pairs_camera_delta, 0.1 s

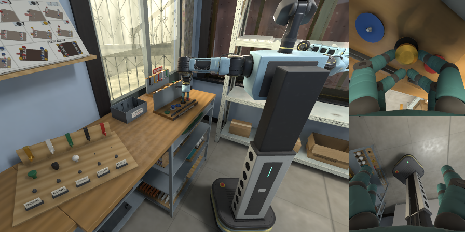R 847 -271 1233, 0 86 52, 74 35 -57, 112, tips 19 -66 131, 19 66 131, -19 66 131, -19 -66 131. L 93 -137 1423, -1 85 52, 12 -52 85, 30, tips 18 23 131, 19 -24 131, -19 -9 127, -19 8 127. Base. Camera 676, 0 -86 -52

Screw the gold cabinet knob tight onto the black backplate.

R: position x=+0 y=+0 z=+0 rotation rx=+0.0 ry=+0.0 rz=-0.1 index index_x=+0 index_y=+0 index_z=+0 middle middle_x=+0 middle_y=+0 middle_z=+0 ring ring_x=+0 ring_y=+0 ring_z=+0 | L: position x=-5 y=+5 z=-9 rotation rx=-0.6 ry=+30.0 rz=+18.0 grip=-15 thumb thumb_x=+0 thumb_y=-9 thumb_z=-2 index index_x=+0 index_y=+14 index_z=-4 middle middle_x=+0 middle_y=-2 middle_z=+1 ring ring_x=+0 ring_y=+3 ring_z=+1 | base forward=+0 left=+0 turn_left=+0.0
